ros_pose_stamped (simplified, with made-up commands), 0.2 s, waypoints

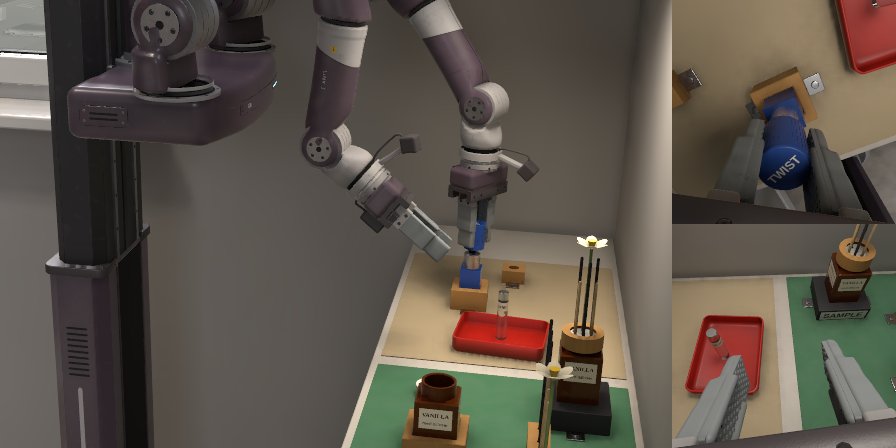R 468 -235 1036, 78 -8 -62, 3 -99 17, 60. L 511 -6 975, -1 0 -100, -58 -81 0, 33. Base. Camera 571 -1777 1596, -15 93 -33, 99 17 2
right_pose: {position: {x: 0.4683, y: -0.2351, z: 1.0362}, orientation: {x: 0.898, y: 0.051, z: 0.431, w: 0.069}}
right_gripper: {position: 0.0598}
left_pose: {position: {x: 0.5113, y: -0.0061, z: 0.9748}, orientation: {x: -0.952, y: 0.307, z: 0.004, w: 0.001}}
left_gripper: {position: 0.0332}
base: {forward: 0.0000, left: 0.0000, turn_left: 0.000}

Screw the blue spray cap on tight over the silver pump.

right_pose: {position: {x: 0.4685, y: -0.2352, z: 1.0361}, orientation: {x: 0.898, y: 0.051, z: 0.431, w: 0.069}}
left_pose: {position: {x: 0.5113, y: -0.0065, z: 0.9557}, orientation: {x: -0.952, y: 0.307, z: 0.003, w: 0.001}}
left_gripper: {position: 0.0231}
base: {forward: 0.0002, left: -0.0002, turn_left: 0.000}
